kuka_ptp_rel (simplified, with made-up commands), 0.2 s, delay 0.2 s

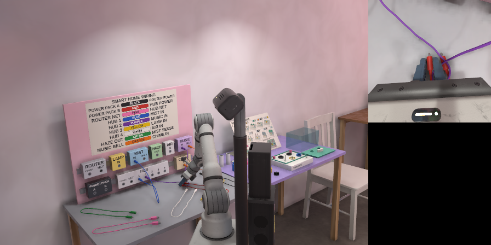R joints 69 34 113 74 32 -120, 372 -485 778, 60 -14 -79, -23 -97 -1, 15. Torso joints 361. Base. Camera -231 1455 1691, 27 -93 -25, -96 -26 -6

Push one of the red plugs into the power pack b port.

PTP_REL {A1 0.02, A2 -0.02, A3 0.03, A4 0.16, A5 0.00, A6 -0.20}
GRIP(0.1)
